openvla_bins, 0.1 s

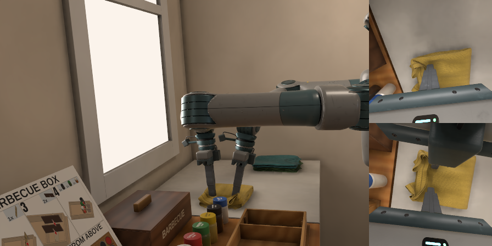R 186 257 1358, -15 98 15, 34 -9 94, 0. L 104 260 1390, 12 99 6, 35 -10 93, 0. Base. Camera 1258, -8 -99 -13

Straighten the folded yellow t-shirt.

128 129 128 128 128 128 7 128 129 129 128 128 128 7 128 128 128
